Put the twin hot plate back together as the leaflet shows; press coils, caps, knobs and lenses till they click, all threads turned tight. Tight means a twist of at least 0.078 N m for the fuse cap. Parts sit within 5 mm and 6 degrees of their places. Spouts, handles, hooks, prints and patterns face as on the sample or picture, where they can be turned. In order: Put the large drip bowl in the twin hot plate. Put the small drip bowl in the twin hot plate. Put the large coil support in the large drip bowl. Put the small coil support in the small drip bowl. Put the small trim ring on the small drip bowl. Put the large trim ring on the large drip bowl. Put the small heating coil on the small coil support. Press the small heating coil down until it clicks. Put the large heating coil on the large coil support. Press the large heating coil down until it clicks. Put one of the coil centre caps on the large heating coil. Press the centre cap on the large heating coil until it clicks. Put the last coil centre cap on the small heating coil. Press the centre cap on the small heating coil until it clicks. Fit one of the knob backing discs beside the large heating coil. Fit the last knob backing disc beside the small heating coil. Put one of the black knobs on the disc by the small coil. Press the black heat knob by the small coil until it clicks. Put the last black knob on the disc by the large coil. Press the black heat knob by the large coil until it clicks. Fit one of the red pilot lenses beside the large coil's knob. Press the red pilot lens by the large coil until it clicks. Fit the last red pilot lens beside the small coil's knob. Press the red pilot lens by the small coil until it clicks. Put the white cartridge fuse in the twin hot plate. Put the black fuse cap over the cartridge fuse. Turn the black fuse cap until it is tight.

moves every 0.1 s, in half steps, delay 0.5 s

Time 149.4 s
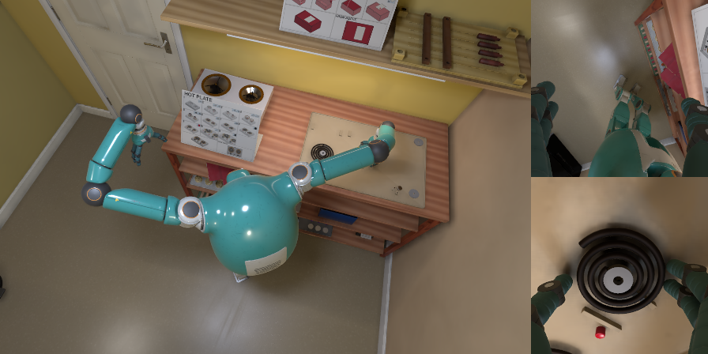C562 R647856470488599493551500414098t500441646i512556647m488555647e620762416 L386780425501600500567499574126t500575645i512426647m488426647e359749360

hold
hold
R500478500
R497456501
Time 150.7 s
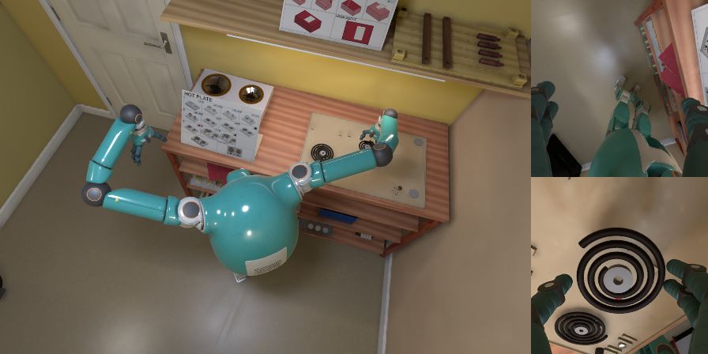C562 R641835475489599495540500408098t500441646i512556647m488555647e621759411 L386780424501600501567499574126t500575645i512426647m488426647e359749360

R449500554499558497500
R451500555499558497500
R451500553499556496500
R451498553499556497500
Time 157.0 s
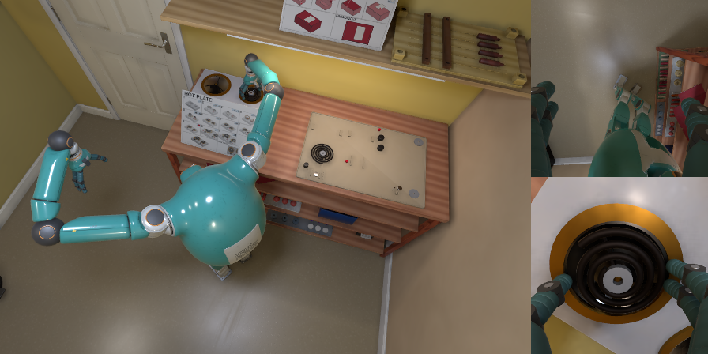C562 R486842565497600500414497448098t500441646i512556647m488555647e516769497 L334780395500600501538499592126t500575645i512426647m488426647e330749325

Rt500509501i500493501m500494500
R500500500t500501500i500499500m500499500
Rt500499500i500501500m500501500
R500498500t500497500i500503500m500503500
Rt500497500i500504500m500504500
Rt500496500i500505500m500506500
R500500500
Rt500499500
R500498500
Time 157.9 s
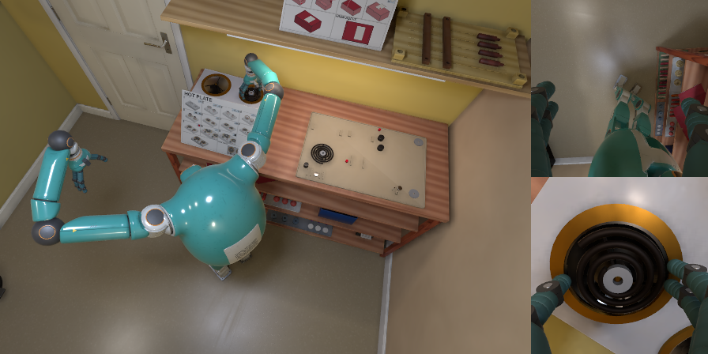C562 R486842565497600500415497448100t500439645i512557647m488556647e516769497 L334780396500600501538499592126t500575645i512426647m488426647e330749325

R500484500t500501500i500501500m500501500
R500472500
R500478500
hold
hold
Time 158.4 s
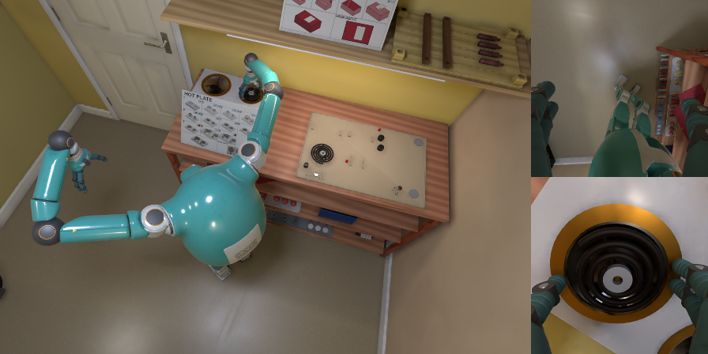C562 R486841565497600500415497448110t500435645i512562647m488562647e516769497 L334780396500600501538499592126t500575645i512426647m488426647e330749325

hold
Rt500509500i500492500m500493500
R501500498t500513500i500488500m500489500
Ri500488500m500489500
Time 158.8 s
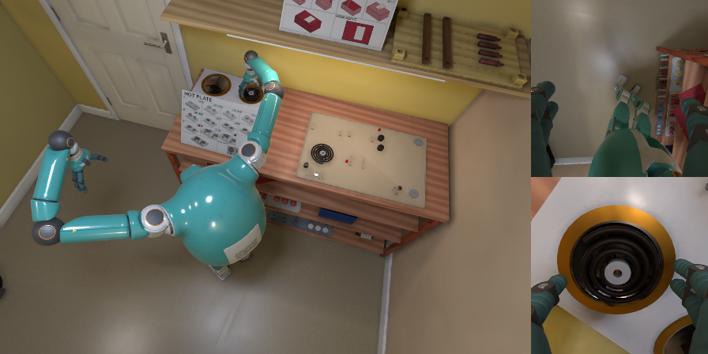C562 R486837565497600500415498448110t500435645i512563647m488563647e517767497 L334780396500600501538499592126t500575645i512426647m488426647e330749325

Rt500507500i500488500m500489500
R500502500t500504500i500490500m500489500
Rt500504500i500495500m500496500
R500502500t500506500i500496500m500496500
Rt500497500i500499500m500499500
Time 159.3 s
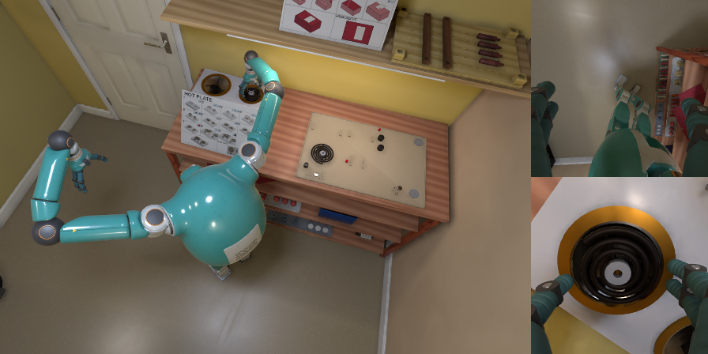C562 R486837565497600500415497448093t500445645i512555647m488555647e517767497 L334780396500600501538499592126t500575645i512426647m488426647e330749325

R500504500t500501501i500494500m500494500
R500508500t500503500i500499500m500498500
R500510500t500506500
R500510500t500503500i500499500m500498500
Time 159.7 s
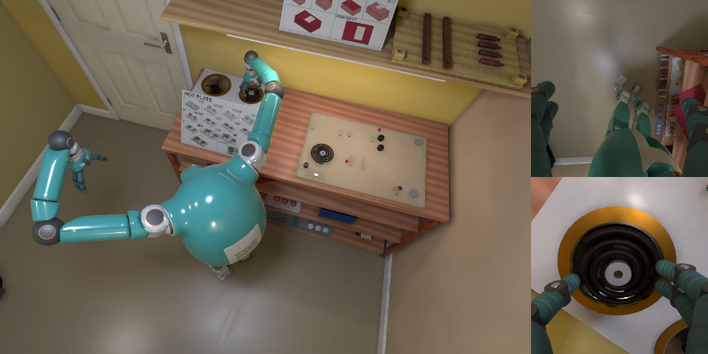C562 R486838565497600500415497448078t500450645i512545647m488546647e517767497 L334780396500600501538499592126t500575645i512426647m488426647e330749325

R500514500t500507500i500495500m500494500
R500518500t500512499i500491499m500490499
R500520500500500500500t500512499i500492499m500492499
R502526501t500510500i500494500m500494500
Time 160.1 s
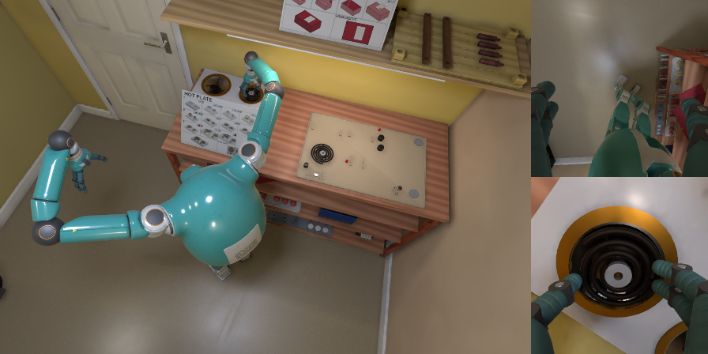C562 R486839565497600500415497448073t500452646i512542647m488542647e517767497 L334780396500600501538499592126t500575645i512426647m488426647e330749325

R502530501t500508500i500497500m500499500
R502534501t500506500i500498500m500502500
R502540501t500504501i500499501
R502544501t500503500i500499501m500503500
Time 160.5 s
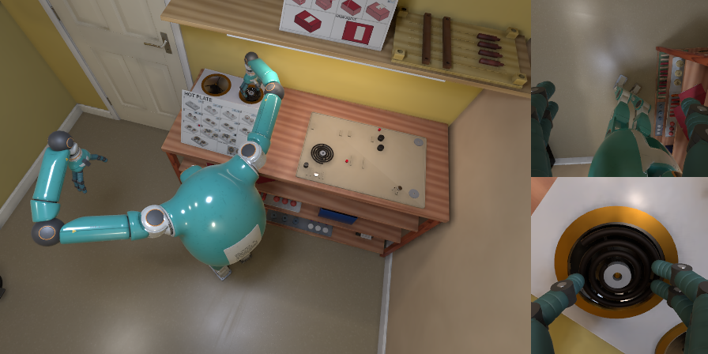C562 R486839565496600501415497448068t500455645i512541646m488539646e517768497 L334780395500600501538499592126t500575645i512426647m488426647e330749325

R501504506t500502501i500500502m500503501 L501500508
R500504503
R500506503i500500501
hold
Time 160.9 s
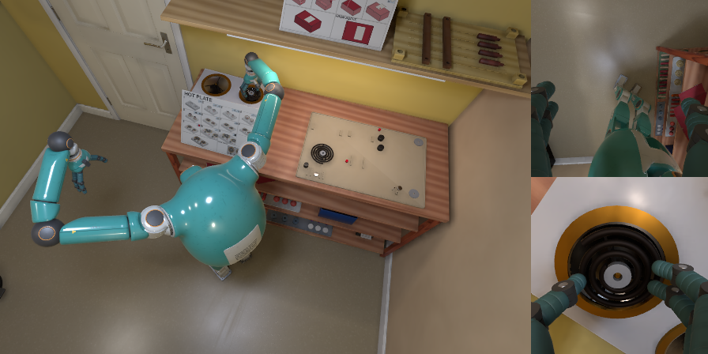C562 R486839565497600501414498448066t500456645i512541645m488538646e517768497 L334780395501600501538499592126t500575645i512426647m488426647e330749325

hold
hold
R500488497t500499500i500501500m500502500
R505470497t500486502i500514501m500515501
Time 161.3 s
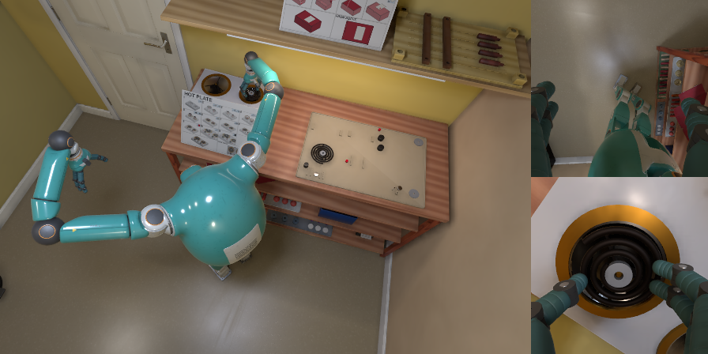C562 R486839565497600500415498448066t500458645i512542646m488540646e516768497 L334781396501600500538499592126t500575645i512426647m488426647e330749326

R529462487500496500500t500467499i500531498m500532498
R557470474500488500500t500462495i500536495m500536495
R582484463500478500500t500471492i500529493m500529493
R597496457498470499500t500484493i500518494m500518494
